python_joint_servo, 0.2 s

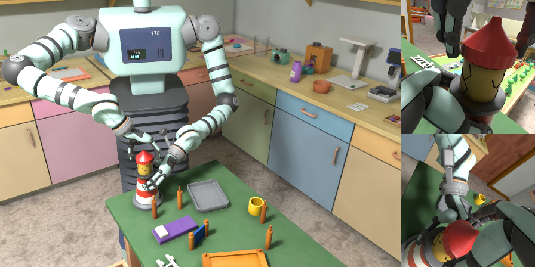R joints 74 51 -82 100 104 -46 -8, 452 -61 919, -1 -2 -100, 19 98 -2, 63, tips 13 2 104, 17 77 105, 3 77 105. L joints 25 18 -43 89 45 -33 65, 452 -59 832, -8 -81 -58, -100 9 0, 56, tips 13 -4 105, 18 -72 105, 4 -74 105. Torso joints 296. Base. Camera 1353 -95 1512, -85 20 -49, 23 97 1
right.servo_j([1.287, 0.883, -1.427, 1.749, 1.812, -0.805, -0.137])
right.gripper.move(0.063)
right.move_thumb(0.013, 0.002, 0.104)
right.move_index(0.017, 0.077, 0.105)
right.move_middle(0.003, 0.077, 0.105)
left.servo_j([0.429, 0.314, -0.758, 1.554, 0.778, -0.578, 1.130])
left.gripper.move(0.056)
left.move_thumb(0.013, -0.004, 0.105)
left.move_index(0.018, -0.072, 0.105)
left.move_middle(0.004, -0.074, 0.105)
torso.move(0.296)
base.move(0.000, 0.000, 0.000)

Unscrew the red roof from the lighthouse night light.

right.servo_j([1.251, 0.906, -1.412, 1.908, 1.281, -0.847, 0.680])
right.gripper.move(0.062)
right.move_thumb(0.013, 0.002, 0.105)
right.move_middle(0.003, 0.076, 0.105)
left.servo_j([0.429, 0.312, -0.758, 1.555, 0.777, -0.581, 1.131])
left.gripper.move(0.040)
left.move_thumb(0.014, -0.039, 0.097)
left.move_index(0.017, -0.051, 0.102)
left.move_middle(0.004, -0.060, 0.103)
torso.move(0.295)
